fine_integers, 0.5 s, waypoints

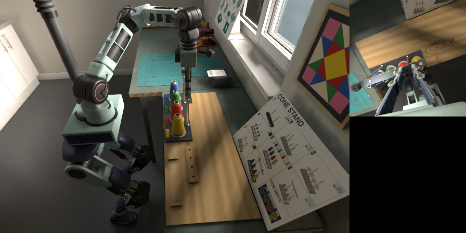R 435 2 249, 0 0 -100, -9 -100 0, 26. Base. Camera 352 -696 727, 2 74 -67, 100 -6 -3
43541,224,24870,31347,-1452,44,2569,0,0,0

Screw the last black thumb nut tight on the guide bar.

43553,87,24972,27995,14054,50,4069,-5,16,1
